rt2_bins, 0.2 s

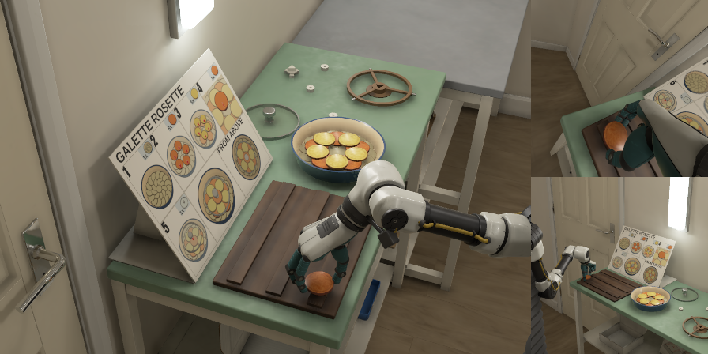R 527 -197 45, 0 0 -100, 99 13 0, 48, tips 15 16 124, 24 79 126, 6 79 125, -10 40 62, -21 40 56. Base. Camera 694 721 1033, -6 -78 -63, -100 7 0

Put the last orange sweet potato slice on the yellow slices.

0 128 127 136 128 128 128 169 128 128 128 128 128 128 128 128 128 128 128 127 128 129 127 128 128 128
